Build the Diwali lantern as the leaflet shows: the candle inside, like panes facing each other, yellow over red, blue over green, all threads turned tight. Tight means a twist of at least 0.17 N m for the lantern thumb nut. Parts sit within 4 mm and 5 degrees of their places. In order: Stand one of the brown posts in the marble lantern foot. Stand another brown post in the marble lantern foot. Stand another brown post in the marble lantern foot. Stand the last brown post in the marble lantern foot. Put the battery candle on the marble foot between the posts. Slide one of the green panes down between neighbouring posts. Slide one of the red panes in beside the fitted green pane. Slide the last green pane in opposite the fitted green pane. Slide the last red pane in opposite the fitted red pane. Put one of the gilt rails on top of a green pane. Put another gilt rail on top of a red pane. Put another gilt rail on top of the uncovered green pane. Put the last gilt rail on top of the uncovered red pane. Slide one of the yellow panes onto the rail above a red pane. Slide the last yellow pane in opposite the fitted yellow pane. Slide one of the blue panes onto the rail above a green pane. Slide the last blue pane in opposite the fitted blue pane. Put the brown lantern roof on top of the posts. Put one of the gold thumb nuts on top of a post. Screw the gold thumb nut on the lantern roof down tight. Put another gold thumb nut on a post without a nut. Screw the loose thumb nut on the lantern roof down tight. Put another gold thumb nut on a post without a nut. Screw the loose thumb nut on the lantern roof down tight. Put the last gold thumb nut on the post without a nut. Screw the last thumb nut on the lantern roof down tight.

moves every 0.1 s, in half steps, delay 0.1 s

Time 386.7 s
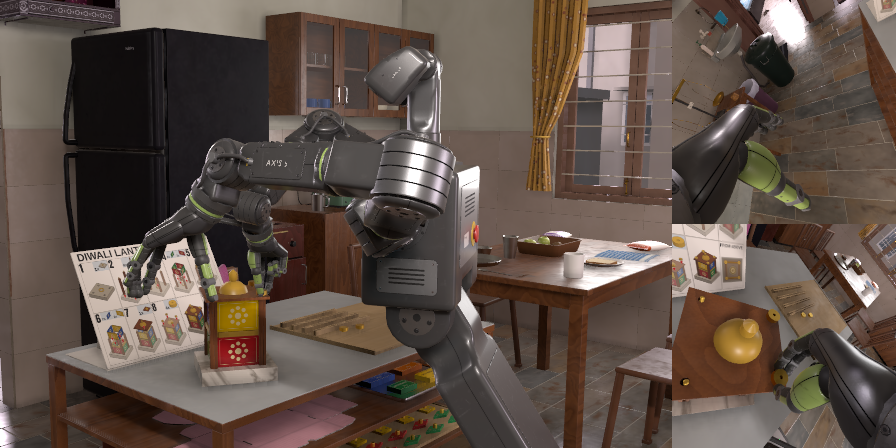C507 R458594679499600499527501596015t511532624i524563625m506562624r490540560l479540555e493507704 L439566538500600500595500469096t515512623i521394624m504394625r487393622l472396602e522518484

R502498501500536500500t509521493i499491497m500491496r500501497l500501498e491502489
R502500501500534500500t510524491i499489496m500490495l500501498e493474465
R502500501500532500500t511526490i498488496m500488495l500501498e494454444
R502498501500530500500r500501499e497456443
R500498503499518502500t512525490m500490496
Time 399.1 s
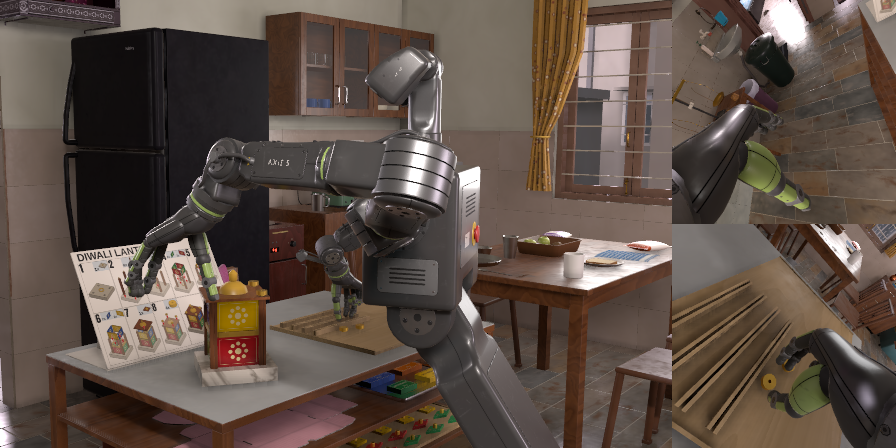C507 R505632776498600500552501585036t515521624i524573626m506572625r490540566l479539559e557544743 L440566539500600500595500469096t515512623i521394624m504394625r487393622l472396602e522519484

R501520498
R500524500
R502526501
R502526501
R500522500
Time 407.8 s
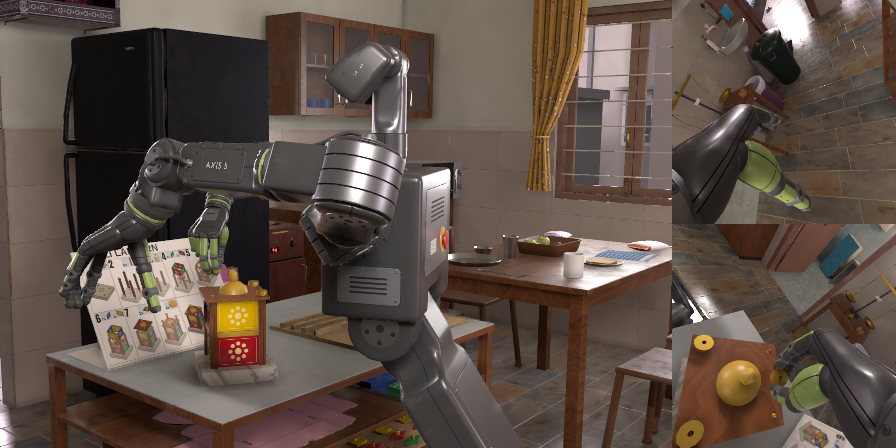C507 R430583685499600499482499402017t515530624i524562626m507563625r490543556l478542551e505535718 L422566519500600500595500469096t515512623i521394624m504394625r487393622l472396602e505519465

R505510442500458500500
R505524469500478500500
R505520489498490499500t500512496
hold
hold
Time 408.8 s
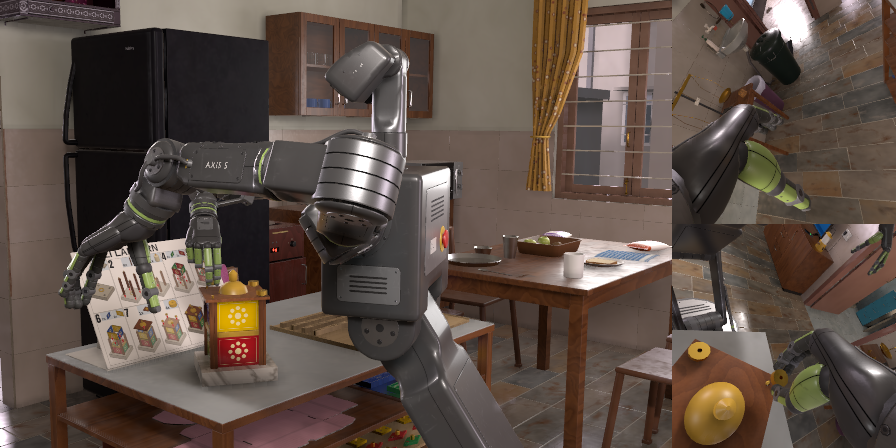C507 R431587672500600499517499401017t514530624i524561626m507563625r490543556l478542551e495536713 L422566519500600500595500469096t515512623i521394624m504394625r487393622l472396602e505518465

R502510501t502512497m499495498
R504508501
R504508501
R502508501
R502508501
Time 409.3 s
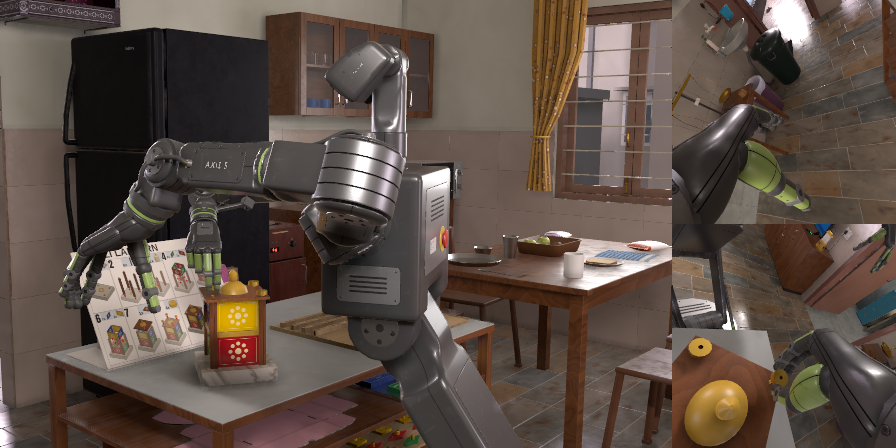C507 R431589672500600499517499401017t514530624i524561626m506563625r490543556l478542551e495538713 L422566519500600500595500469096t515512623i521394624m504394625r487393622l472396602e505518465

R503510500
R503510500
R502508501
R503508502
R504508501
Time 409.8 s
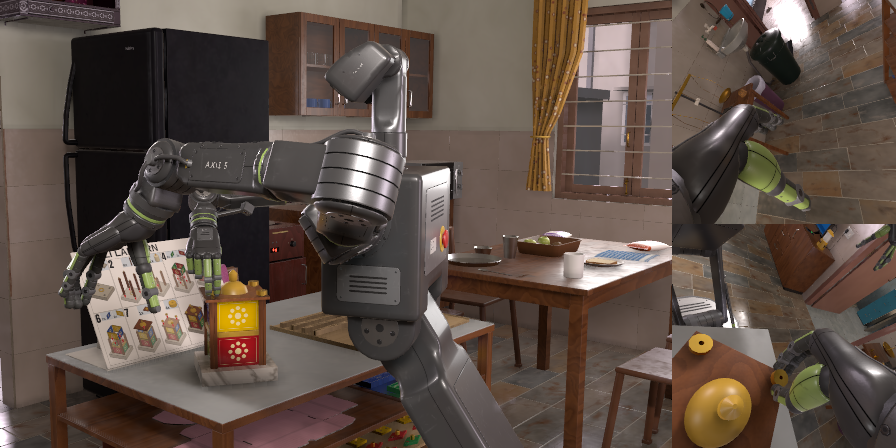C507 R431592672500600499517499401017t514530624i524561626m506563625r490543556l478542551e495539713 L422566519500600500595500469096t515512623i521394624m504394625r487393622l472396602e505518465

R503508500
R502498501
hold
hold
Rt503512497
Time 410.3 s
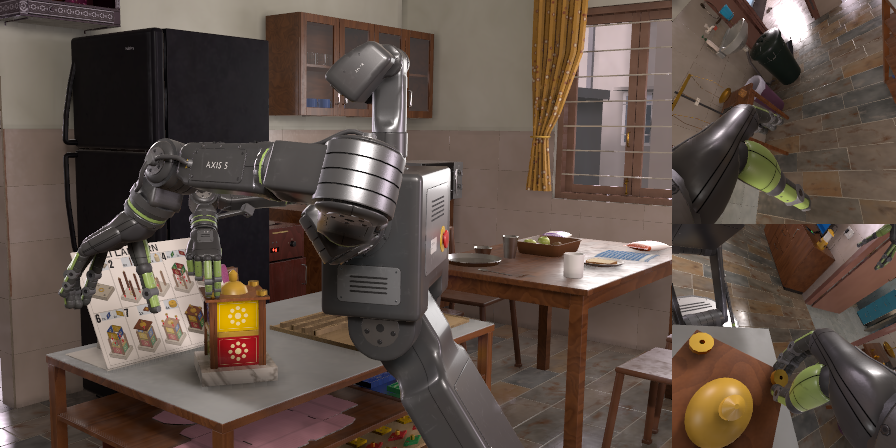C507 R431593672500600499517499401017t514530624i524561626m506563625r490543556l478542551e495540713 L422566519500600500595500469096t515512623i521394624m504394625r487393622l472396602e505518465

hold
hold
R502498501502516501500t503514497i499492498m500494498
R500498500503538502500t503515496i499491498
R502498501500562503500t503516495i498491497
R503500502499582502500i498490497m500494498e565488530
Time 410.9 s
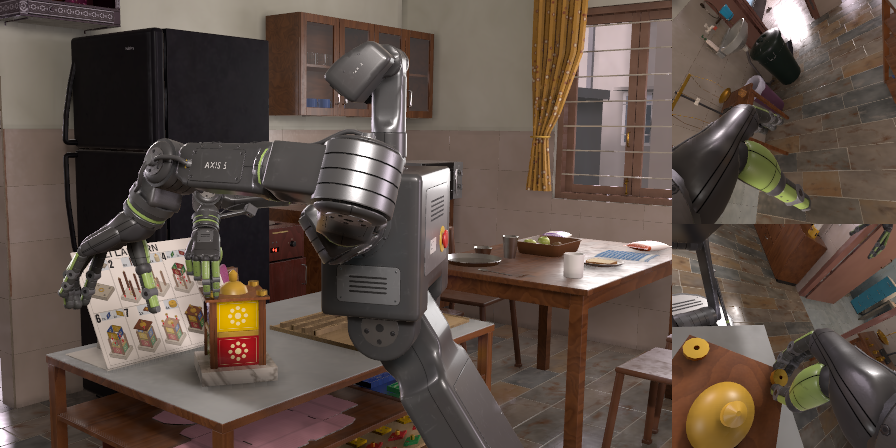C507 R430593672500600500504500400016t515531624i525561626m506562625r490543556l478542551e498539715 L422566519500600500595500469096t515512623i521394624m504394625r487393622l472396602e505518465

R503500502500590500500
R502498501500588500500e562470520
R503498500499584502500
R503498500499576502500
R503498500499570502500
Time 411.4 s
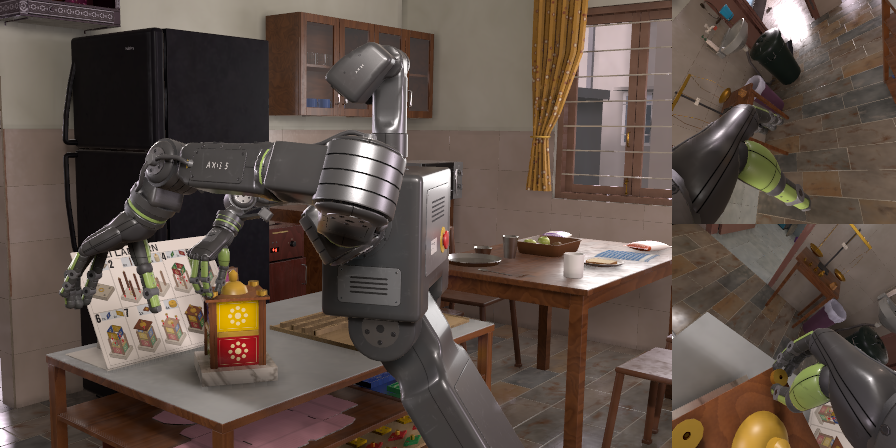C507 R431593672499600500432499427015t514531624i525561626m506562625r490543556l478542551e514534721 L422566519500600500595500469096t515512623i521394624m504394625r487393622l472396602e505519465

R503500500500568500500
R503500500500570500500e498500499
R500500500500574500500
R499500502500576500500
R500500500500582500500
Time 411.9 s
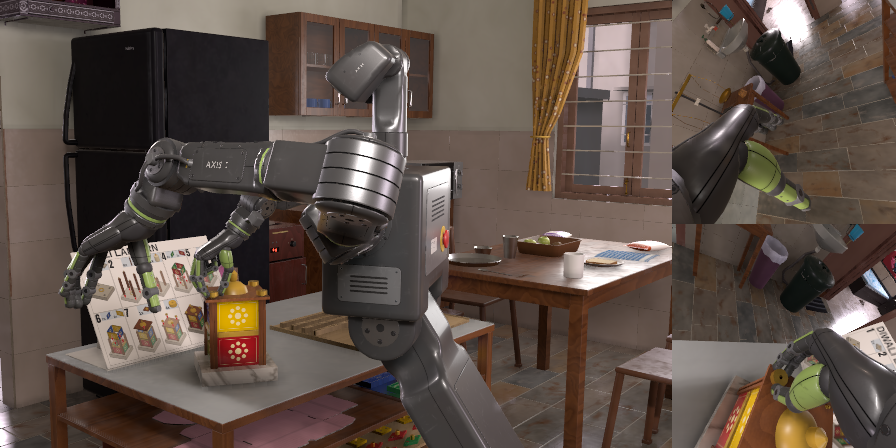C507 R431593672499600500401499484015t514531624i525561626m506562625r490543556l478542551e516532721 L422566519500600500595500469096t515512623i521394624m504394625r487393622l472396602e505518465

R502500501500594500500
R502500501500604500500e416490466
R500500500500612500500
R499500502501618498500e395492441
R500500500500620497500
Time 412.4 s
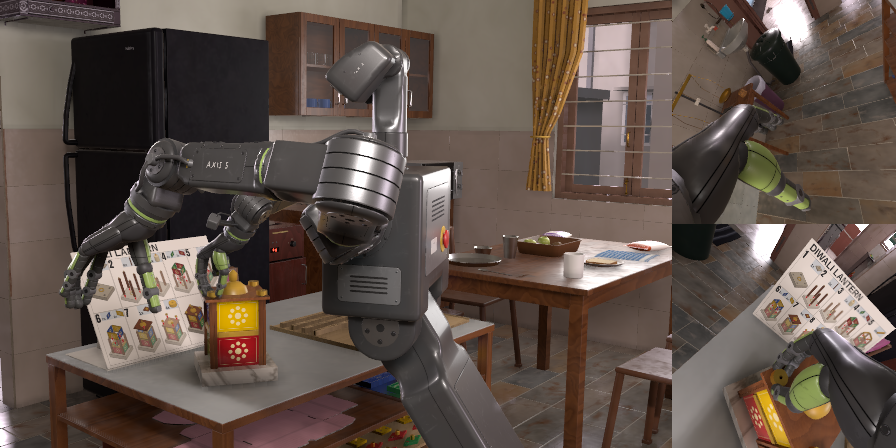C507 R431593672498600499426499567015t514531624i525561626m506562625r490543556l478542551e498531715 L422566519500600500595500469096t515512623i521394624m504394625r487393622l472396602e505518465

R503500500500618497500t505515495i497490496e412474427
R503500500500618497500e425436419
R503498502500620497500e438434418
R503498502500622497500e452458430
R502498501498602499500e467472447
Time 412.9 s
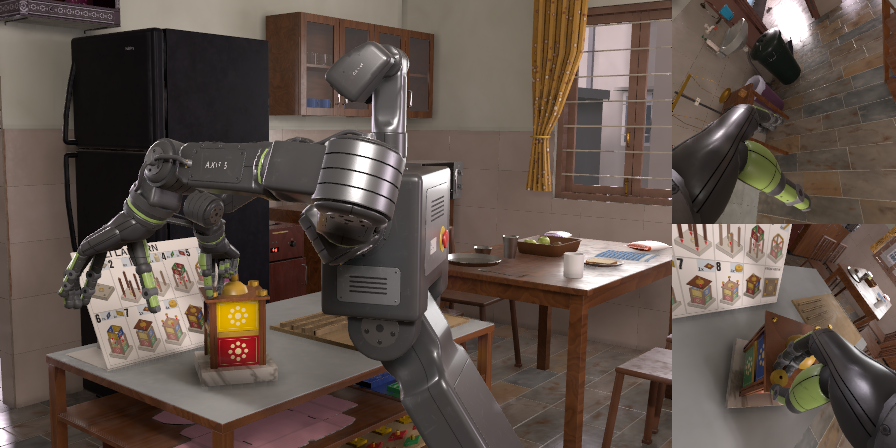C507 R431594671498600500526501596016t515530624i524561626m506561625r490543556l478542551e477521696 L422566519500600500595500469096t515512623i521394624m504394625r487393622l472396602e505518465

R500498500500554500500
R502498501500516500500
hold
hold
hold
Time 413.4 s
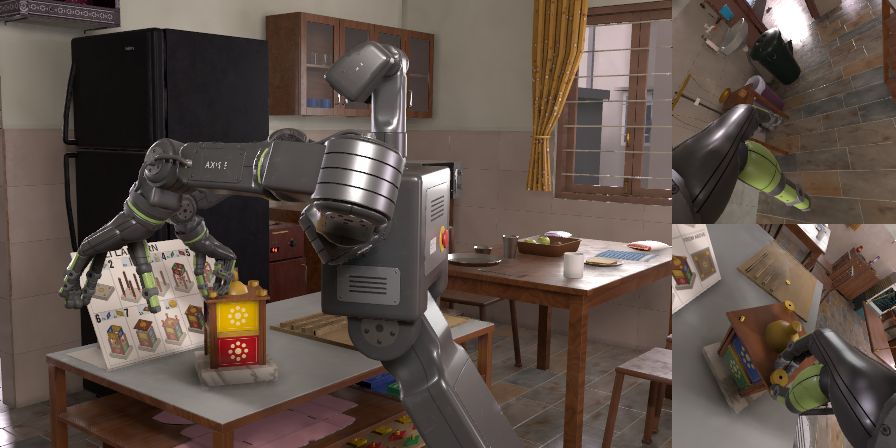C507 R431594671499600500567501574016t515531624i524561626m506561624r490543556l478542551e473518689 L422566519500600500595500469096t515512623i521394624m504394625r487393622l472396602e505518465

R503498500498490499500t503513496i498491497m500496498
R503498500498474499500t501506499i499496499m500498499
R503498500499446502500t500499500i500501500m500501500
R504498501499418502500t499497500i500503500m500503500e523474516
R503498502500398500500t499496500i500504500m500505500
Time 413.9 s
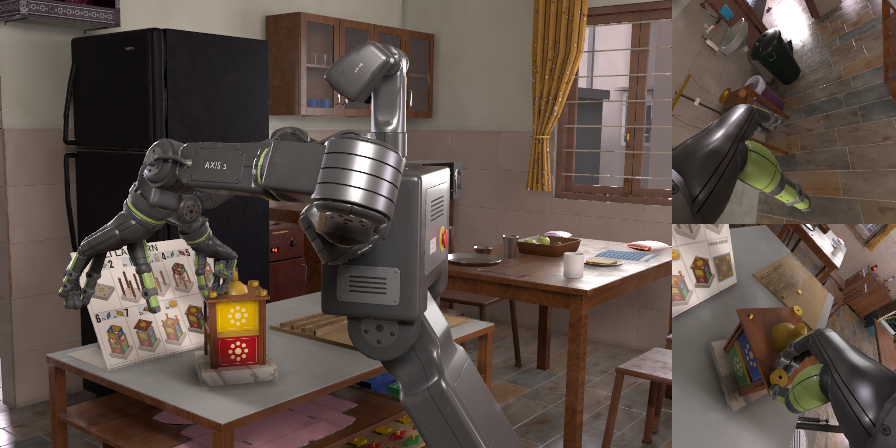C507 R431594671499600499550501587018t516529624i524562626m506562624r490543556l478542551e474517690 L422566519500600500595500469096t515512623i521394624m504394625r487393622l472396602e505518465

R503498502502388501500t499494500i500508500m500507501r500500503l500498503
R503500502500384500500t499496500i500506500r500499504l500499503
R503498502500382500500r500498507l501498506e576508572
R502498501499382502500l501499503e591534583
R502498501499384502500r500501503
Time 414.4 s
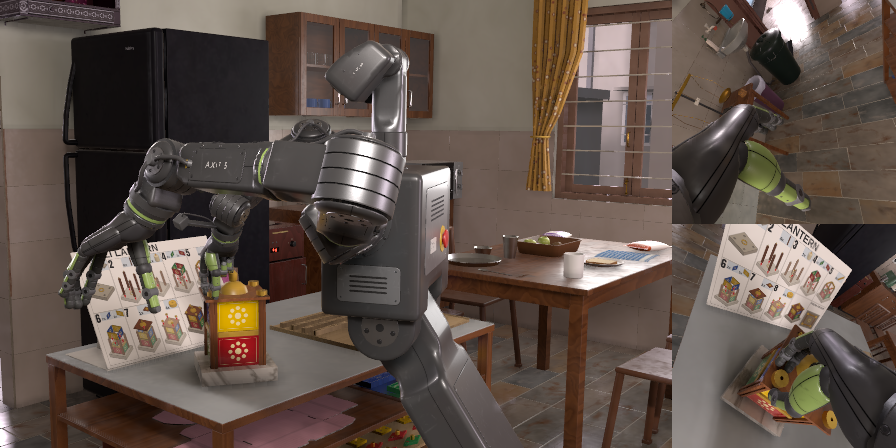C507 R431594671500600500451500587031t515524624i524570626m506569625r490542560l478541554e489513703 L422566519500600500595500469096t515512623i521394624m504394625r487393622l472396602e505518465

R503498502499390502500r500500502l500500502
R503498502499398502500r500500502
R500498503499412502500
R499498502499428502500r500500501l500500502e539502514
R499498502499438502500r500499501
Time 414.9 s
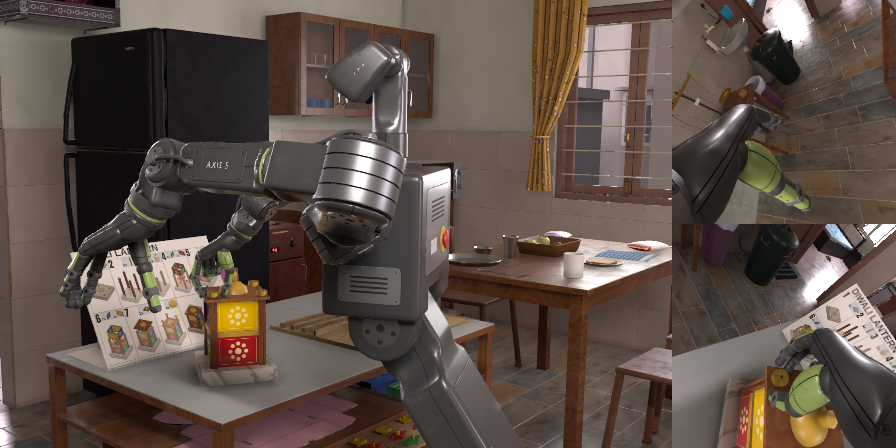C507 R431594672499600500400499506032t515523624i524570626m506570625r490541565l478540558e511520718 L422566519500600500595500469096t515512623i521394624m504394625r487393622l472396602e505519465

R499498504500440500500
R499498504500442500500l501499501e510516507
R499498502499442502500e506540512
R502500501499442502500
R502498501500442500500
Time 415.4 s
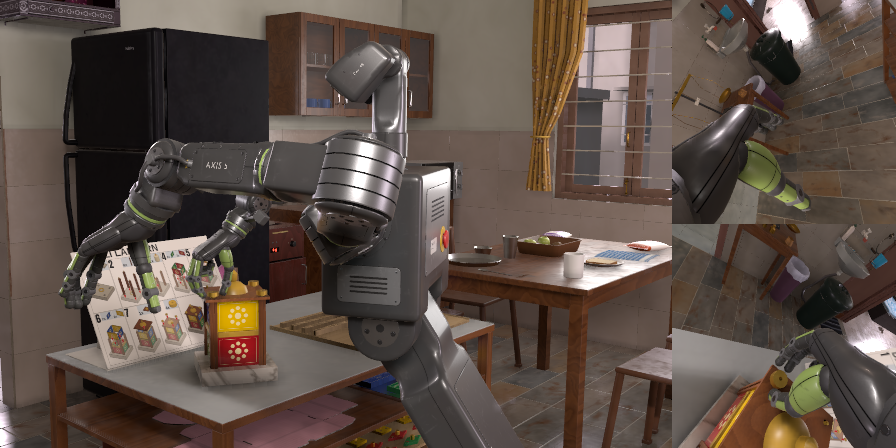C507 R431593672499600500412499452032t515523624i524570626m506570625r490540566l479539560e515524720 L422566519500600500595500469096t515512623i521394624m504394625r487393622l472396602e505518465

R502498501500434500500
R502498501500424500500
R500498500500416500500
R500500500500404500500e432522475
R501500498500390500500
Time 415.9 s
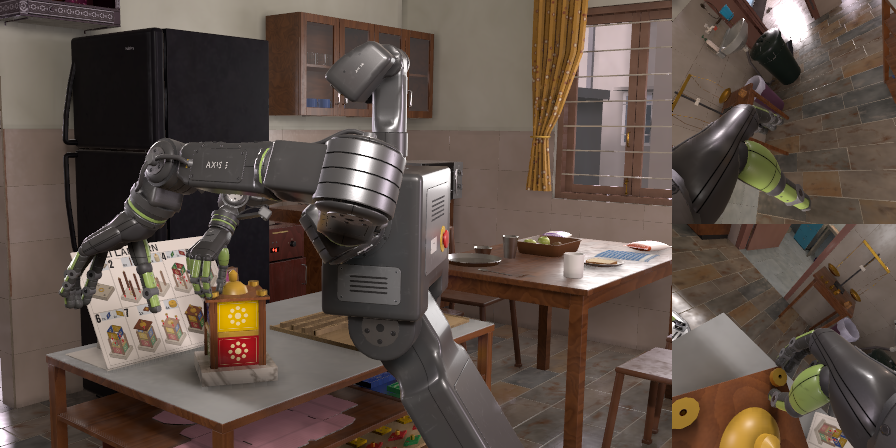C507 R431593672500600500460500408032t515523624i524570626m506570625r490540566l479539560e507533719 L422566519500600500595500469096t515512623i521394624m504394625r487393622l472396602e505518465

R501498498500382503500e408508450
R501498498502380501500
R503498500503382500500e412498434
R503500500503386500500
R502498501503422500500
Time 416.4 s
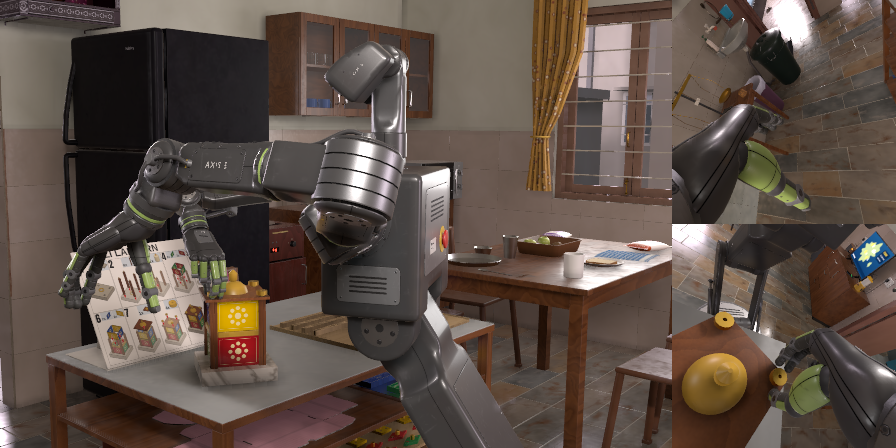C507 R431594671499600499561500421032t515523624i524570626m506570626r490540566l479539560e484535705 L422566519500600500595500469096t515512623i521394624m504394625r487393622l472396602e505519465

R503498502503466500500
hold
hold
hold
hold
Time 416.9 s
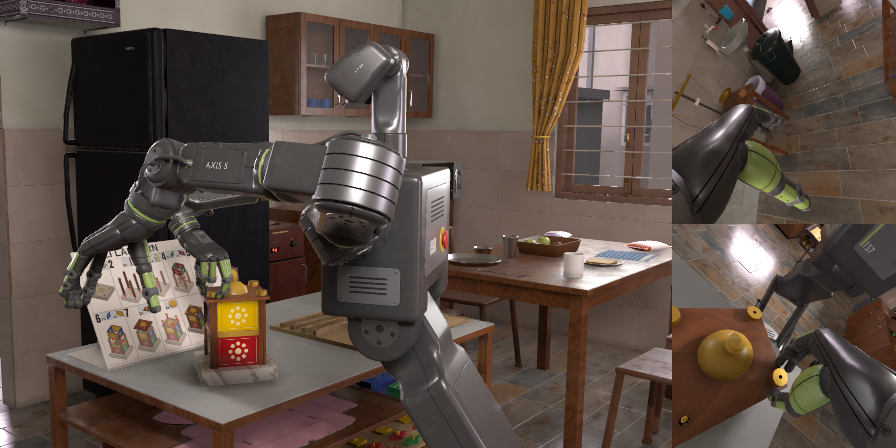C507 R431594671499600499585501448032t515523624i524570626m506570626r490540566l479539560e478536700 L422566519500600500595500469096t515512623i521394624m504394625r487393622l472396602e505519465

R502498501500508500500t500509500i499494500m501495500
R503498502500516500500t500510500
R503500502500522500500t500505500i500494500m500494500
R503500502500532500500t500504500i500494500m500494500e518496516
R503498502500556500500t501504499i500496499m500498499l500500499
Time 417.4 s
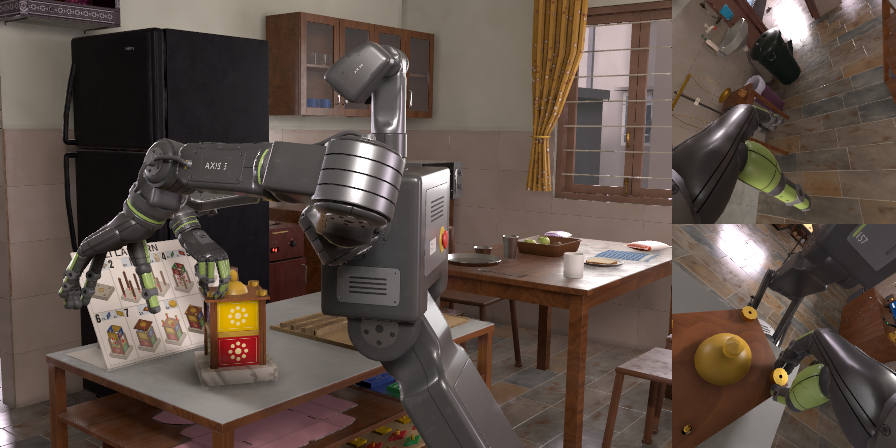C507 R431594671499600500579500439020t515530624i524566626m507565626r490540566l479539560e480536701 L422566519500600500595500469096t515512623i521394624m504394625r487393622l472396602e505519465

R503498502499582502500t502511497i499495498m500497498r500500497l500500498
R503500502499602502500t503514495i499494497m499496497l501500497e575498557
R503498502500612500500t503514495i498493497m499495497r500500497
R503498502499616502500i498492498m500495498r500500497l501501497e591488551
R503496502499614502500t503513496i498491498m500494498r500500497
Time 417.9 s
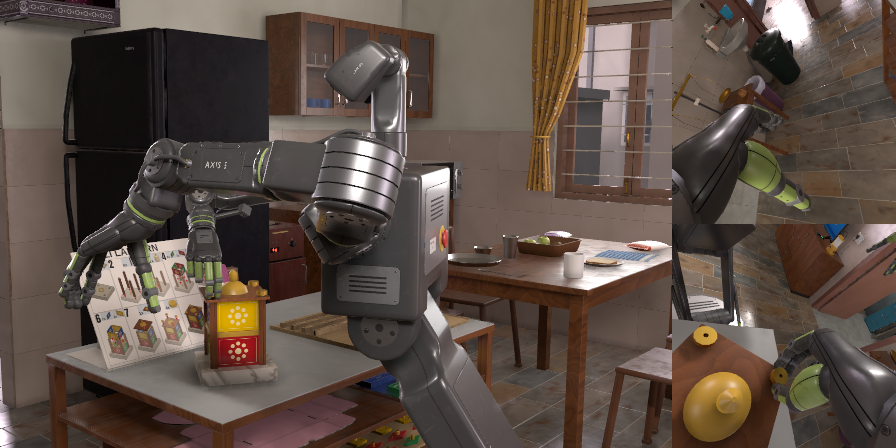C507 R431594672500600501513501401016t514532624i524564625m506562624r490540563l479539557e495535713 L422566519500600500595500469096t515512623i521394624m504394625r487393622l472396602e505518465

R504496501499604502500m500495499r500500497l500500498e579478530
R503496500499594502500i499490497r500500497l500500498
R501496498499584502500e544454507
R501496498499570502500t503514496r500501498l500501498
R503496500499560502500
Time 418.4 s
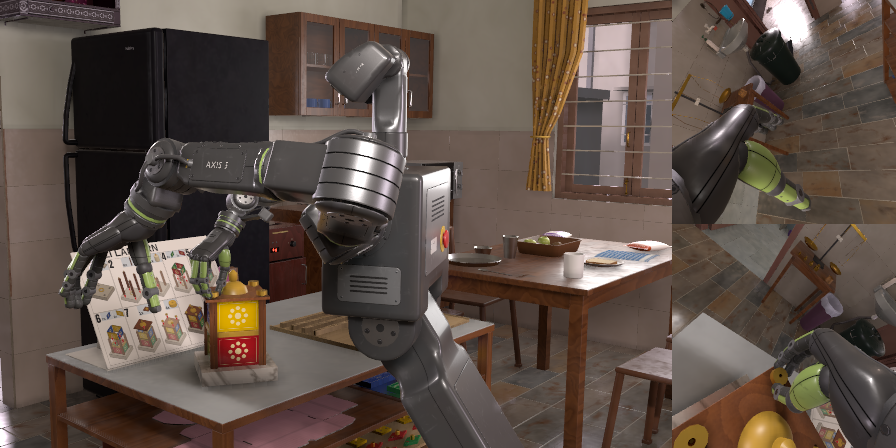C507 R431594672500600500428500431016t514532624i524564625m506562625r490540559l479540554e513528720 L422566519500600500595500469096t515512623i521394624m504394625r487393622l472396602e505518465

R503498500500558500500t504513497i498492498r500501498l500501498e508482499
R504498498500560500500t504509498i498494498m500497499r500501498e503508502
R501498498500566500500t504511497i498493498l500501499e498530506
R500498500500570500500t504513496i499492498m500496499r499502499l500501499e488540503
R500498500502574501500t504515495i499491497m500495498e473548500
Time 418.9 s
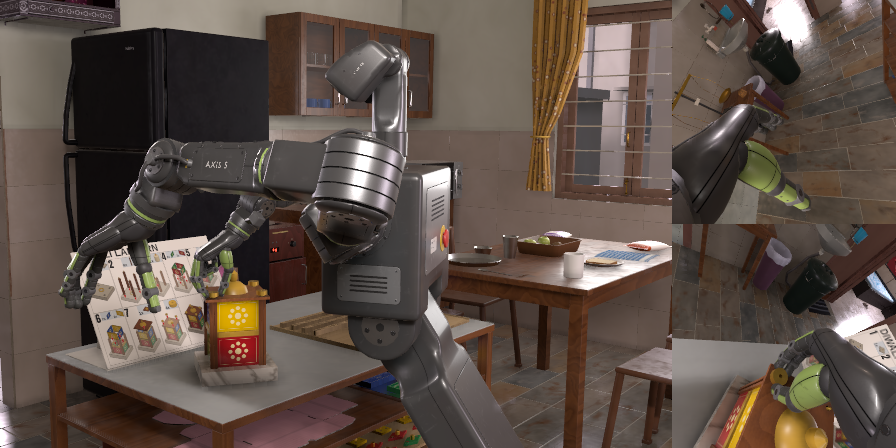C507 R431594672499600499402499480016t514532624i523564625m506562625r490541556l478541551e515526720 L422566519500600500595500469096t515512623i521394624m504394625r487393622l472396602e505518465

R502498501500590500500
R500498500500604500500
R500498500501614498500
R501498498501616498500e395490444
R500498500501618498500e401488438
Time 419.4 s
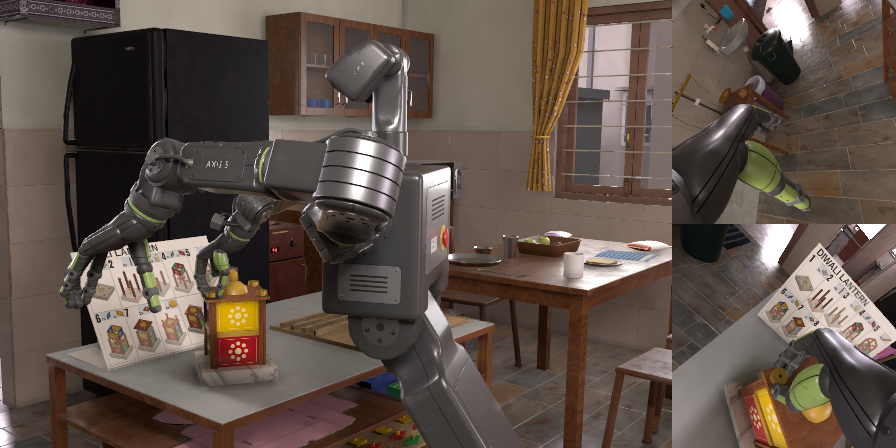C507 R431594672499600498422500562016t515532624i524564625m506561625r490543556l478542551e500532716 L422566519500600500595500469096t515512623i521394624m504394625r487393622l472396602e505518465

R503498500501618498500e410472430
R504498501502618497500e420446420
R503498502501618496500e436442421
R503498502500618497500e452454430
R503496502501612498500e463478446
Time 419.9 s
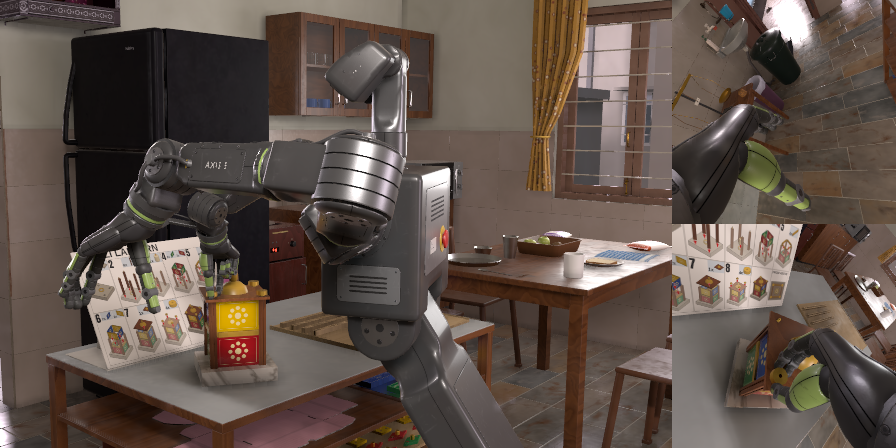C507 R431594671498600499519501598016t515532624i524564625m506561625r490543556l478542551e478522697 L422566519500600500595500469096t515512623i521394624m504394625r487393622l472396602e505518465

R503496502501574498500
R504498501498530499500
hold
hold
R504496501498488499500t502510497i499494498m500498499
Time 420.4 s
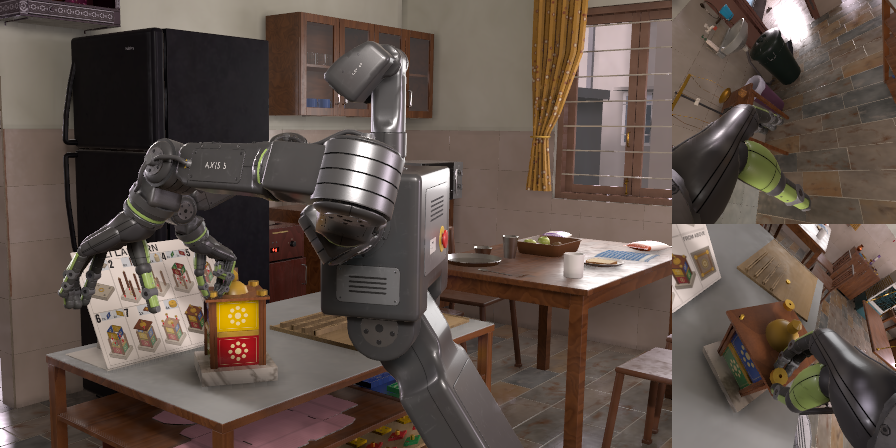C507 R431594671498600500568501574016t515532624i524564625m506561625r490543556l478542551e473520690 L422566519500600500595500469096t515512623i521394624m504394625r487393622l472396602e505518465

R503496502498472499500t501504499i500498500m500499500
R503496502500446500500t500499500i500501500m500501500e511480505
R503498502500420500500t500497500i500503500m500503500
R503498502500400500500t500495500i500504500m500505500
R503498502500388500500t499494500i500505500m500507500r500498503l500499501e546476538
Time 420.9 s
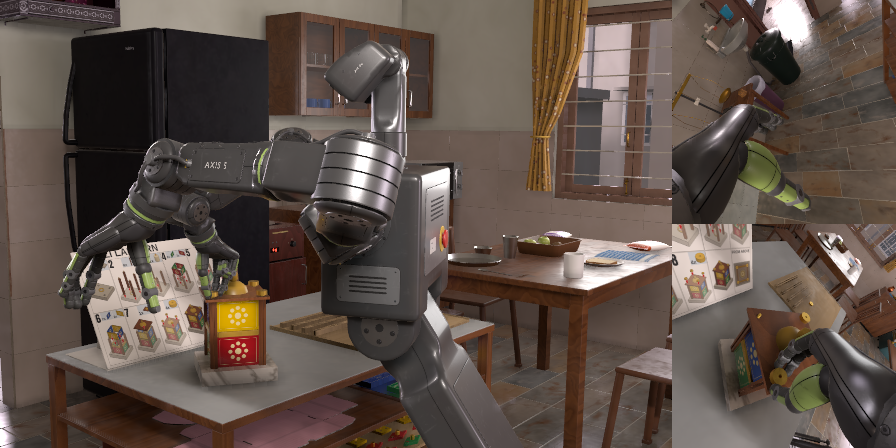C507 R431594671499600499534501594020t515530624i524566626m506563625r490543556l478542551e476517693 L422566519500600500595500469096t515512623i521394624m504394625r487393622l472396602e505518465

R503498502500384500500i500503500r500498506l501498505
R504498501500382500500t500497500r500498506l500499504
R503498500499382502500r500500503l500499503e589518574
R502498501499384502500r500500502l501498503
R503498502499390502500r500499503l501498503
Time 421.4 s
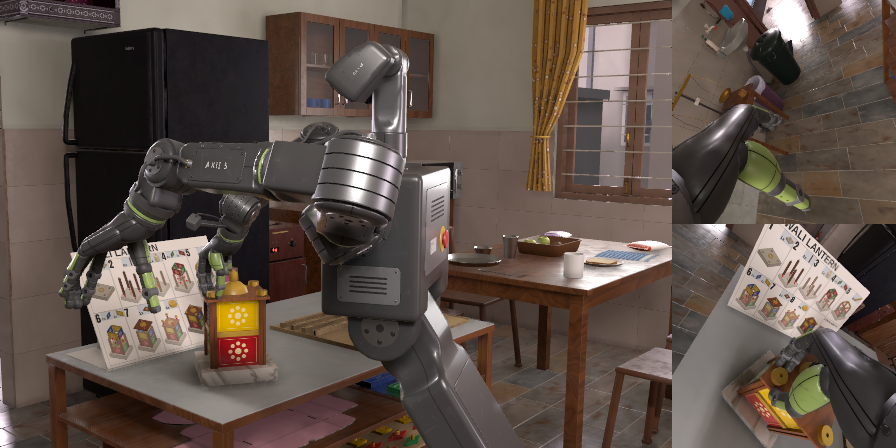C507 R431594671500600499433500574031t515524624i524570625m506570625r490540562l478540555e494515708 L422566519500600500595500469096t515512623i521394624m504394625r487393622l472396602e505519465

R503498502499398502500
R500500503499412502500r500500502e562510527
R499498502499430502500r500501502l500501501
R499498502498440499500
R500500503498444499500
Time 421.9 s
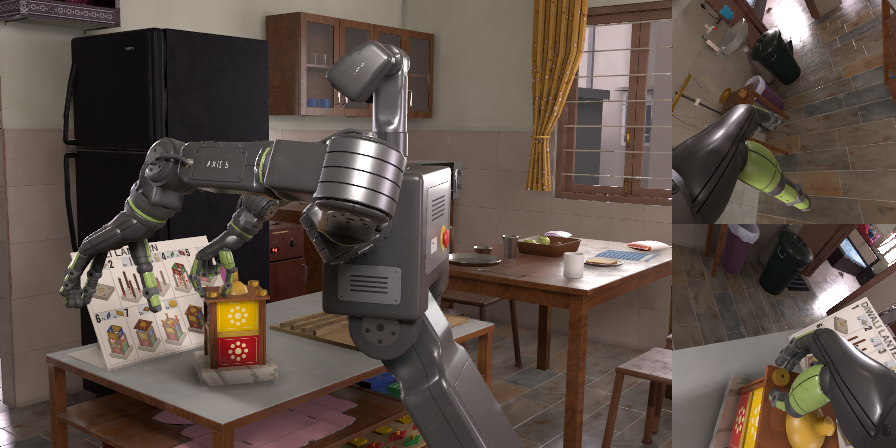C507 R431593672499600500400499494031t515524624i524570625m506570625r490540565l479538558e513519718 L422566519500600500595500469096t515512623i521394624m504394625r487393622l472396602e505518465

R499498504499444502500l501500501e513522509
R500498503499442502500e508548513
R500500503500440500500e499554512
R502498501499440502500
R502498501499434502500
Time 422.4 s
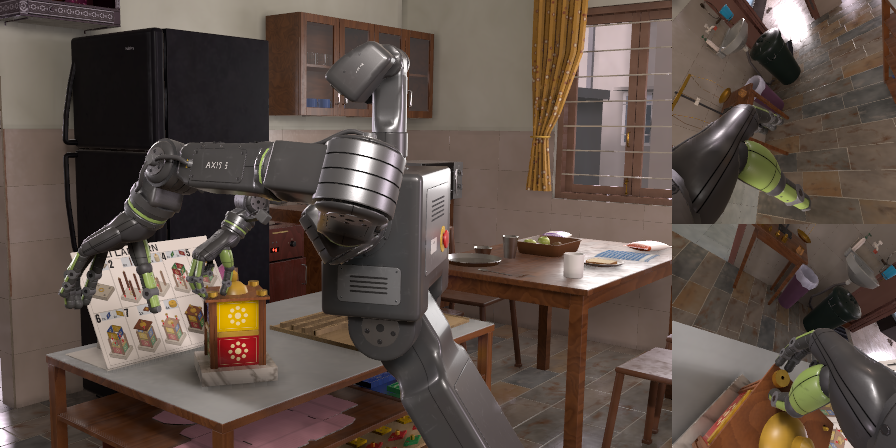C507 R431594672500600500417500444031t515524624i524570625m506570625r490541566l479539560e515527720 L422566519500600500595500469096t515512623i521394624m504394625r487393622l472396602e505518465

R500500500502424501500
R500498500502418501500
R501498498500406500500e433522476
R501500498500392500500
R501498498500382500500e403510450
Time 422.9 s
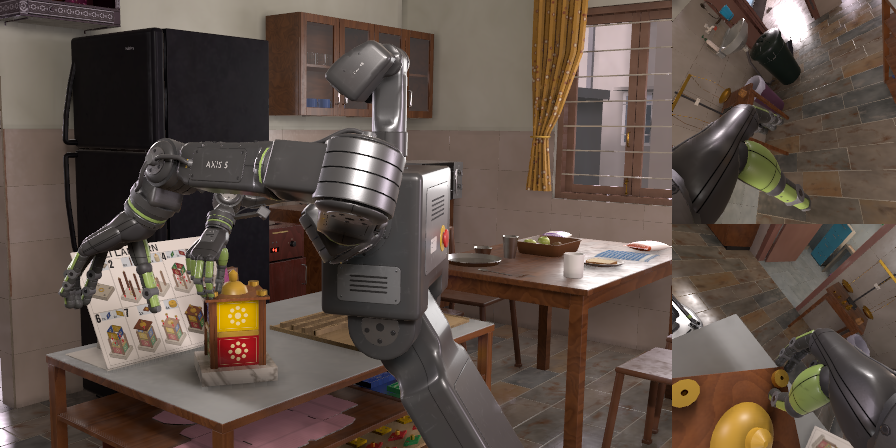C507 R431593672499600500476500403031t515524624i524570625m506570625r490541566l479539560e504534718 L422566519500600500595500469096t515512623i521394624m504394625r487393622l472396602e505518465

R501498498500380500500
R501500498500382500500e409502434
R503500500503384500500
R503496502503416500500
R503496502503462500500
